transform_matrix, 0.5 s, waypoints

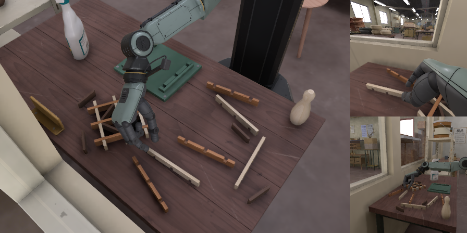R 817 -12 60, 12 55 -83, 99 -15 4, 7, tips 20 37 149, 21 75 150, 8 53 90, -13 48 79. Base. Camera 1151 296 777, -50 -33 -80, -52 85 -2
matrix: 0.102 0.987 0.121 0.817 0.822 -0.152 0.548 -0.012 0.560 0.044 -0.827 0.060; gripper: 0.007; thumb: 0.020 0.037 0.149; index: 0.021 0.075 0.150; middle: 0.008 0.053 0.090; ring: -0.013 0.048 0.079
base: 0.000 0.000 0.000

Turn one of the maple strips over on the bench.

matrix: 0.102 0.987 0.122 0.821 0.823 -0.153 0.547 -0.013 0.559 0.045 -0.828 0.019; gripper: 0.008; middle: 0.008 0.052 0.089; ring: -0.013 0.048 0.080
